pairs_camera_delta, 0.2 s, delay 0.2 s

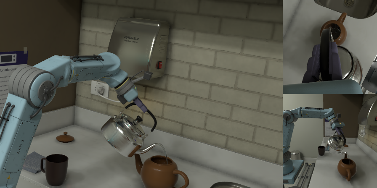R 8 51 1275, 64 74 22, 5 24 -97, 15. Base. Camera 1524, 10 -97 -23

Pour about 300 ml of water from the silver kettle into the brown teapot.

position x=-1 y=-2 z=-1 rotation rx=+0.1 ry=-0.1 rz=+0.5 grip=-15 | base forward=+0 left=+0 turn_left=+0.0
